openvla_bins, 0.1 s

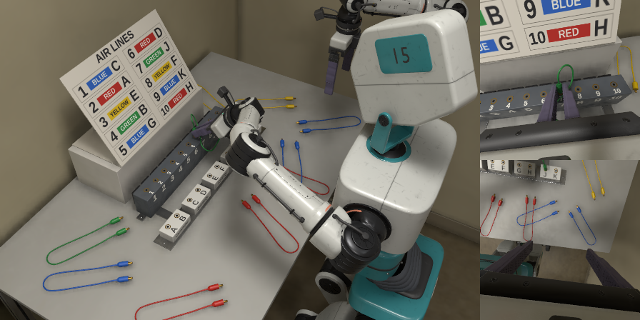R 296 -248 1445, -1 69 72, 50 -62 60, 128. L -137 -94 1560, -66 19 73, 49 -63 61, 13. Base. Camera 1173, 1 -69 -72

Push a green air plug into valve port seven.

128 128 128 128 128 128 255 128 128 128 127 128 128 55 128 128 128
